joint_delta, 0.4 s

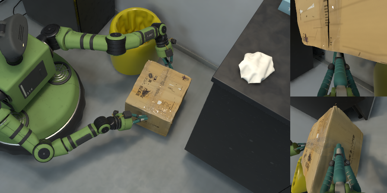R joints 55 4 -70 76 -147 29 -138, 590 207 233, 54 75 -37, 67 -66 -34, 2. L joints 105 15 118 74 102 77 30, 549 510 242, 54 -23 -81, -75 -56 -34, 2. Torso joints 19. Camera 925 -465 1954, -21 40 -89, 84 55 5

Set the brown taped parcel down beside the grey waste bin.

R528320453232530373467498 L393663530212502503593499
